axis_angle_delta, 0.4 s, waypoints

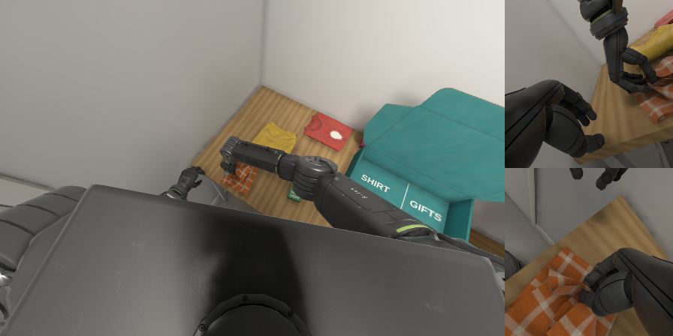R 383 147 828, -12 -42 -90, 25 87 -43, 0, tips 14 38 102, 17 50 105, 3 49 104, -11 45 102, -23 46 92. L 320 269 874, 43 -11 -90, -89 9 -44, 19, tips 13 -23 104, 17 -55 105, 4 -55 105, -10 -55 102, -23 -58 92. Base. Camera 110 13 1538, 40 7 -91, 18 -98 0

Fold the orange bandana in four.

right position: 0.5 1.3 -0.2; rotation: 0.97 -0.24 0.01 5.2; thumb: 0.1 1.1 -0.5; index: -0.1 -1.0 -0.4; middle: 0.0 -0.4 -0.2; ring: 0.0 0.0 0.0; little: 0.0 0.1 0.0
left position: 0.1 0.0 0.0; rotation: -0.58 0.05 0.82 0.4; gripper: 2.0; thumb: 0.0 0.0 0.0; index: 0.0 0.1 0.0; middle: -0.1 0.0 0.0; ring: 0.0 0.0 0.0
base: 0.1 0.0 0.0
